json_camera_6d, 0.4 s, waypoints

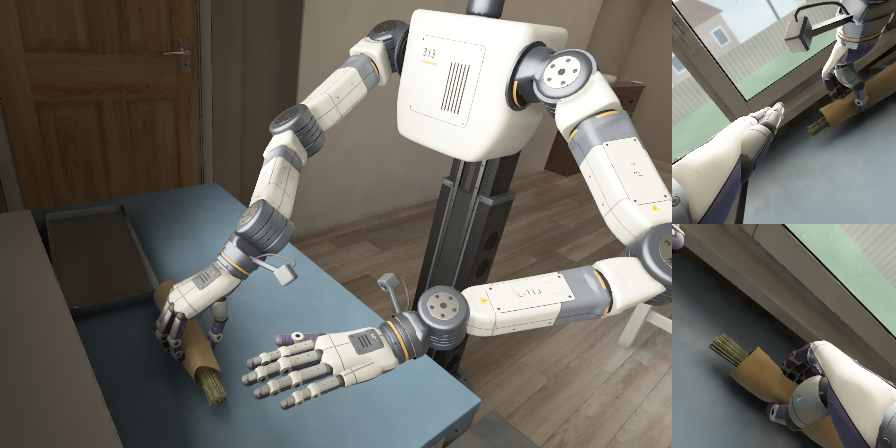R -227 196 700, -22 90 37, -76 8 -65, 35, tips 16 19 125, 21 70 126, 4 69 126, -12 67 122, -28 65 110. L -47 235 615, -60 76 25, 71 35 61, 30, tips 55 -104 74, 26 -144 97, 4 -153 102, -18 -145 98, -40 -123 85. Base. Camera 556, 11 -88 -45
{"right": {"position": [-0.227, 0.196, 0.700], "rotation": [0.612, 0.425, -0.667, -0.758, 0.078, -0.647], "gripper": 0.035, "thumb": [0.016, 0.019, 0.125], "index": [0.021, 0.070, 0.126], "middle": [0.004, 0.069, 0.126], "ring": [-0.012, 0.067, 0.122], "little": [-0.028, 0.065, 0.110]}, "left": {"position": [-0.047, 0.235, 0.615], "rotation": [-0.376, -0.546, 0.749, 0.707, 0.353, 0.613], "gripper": 0.030, "thumb": [0.055, -0.104, 0.074], "index": [0.026, -0.144, 0.097], "middle": [0.004, -0.153, 0.102], "ring": [-0.018, -0.145, 0.098], "little": [-0.040, -0.123, 0.085]}, "base": [0.000, 0.000, 0.000]}

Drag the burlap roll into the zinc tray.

{"right": {"position": [-0.269, 0.135, 0.715], "rotation": [0.613, 0.424, -0.667, -0.759, 0.080, -0.646], "gripper": 0.020, "thumb": [0.016, 0.040, 0.120], "index": [0.021, 0.059, 0.123], "middle": [0.004, 0.063, 0.124], "ring": [-0.012, 0.063, 0.121], "little": [-0.028, 0.065, 0.110]}, "left": {"position": [-0.047, 0.235, 0.615], "rotation": [-0.376, -0.546, 0.749, 0.707, 0.353, 0.613], "gripper": 0.030, "thumb": [0.055, -0.104, 0.074], "index": [0.026, -0.144, 0.097], "middle": [0.004, -0.154, 0.102], "ring": [-0.018, -0.145, 0.098], "little": [-0.040, -0.123, 0.085]}, "base": [0.000, 0.000, 0.000]}
